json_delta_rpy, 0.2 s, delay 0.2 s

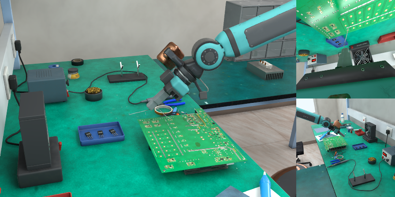R 714 -165 134, 69 -14 -71, 19 98 0, 0. Camera 1001 706 582, -27 -86 -42, -96 30 1

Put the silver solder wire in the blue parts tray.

{"arm": {"position": {"x": 27.5, "y": -15.1, "z": -1.1}, "rotation": {"roll": 0.1, "pitch": -0.1, "yaw": -7.5}}}
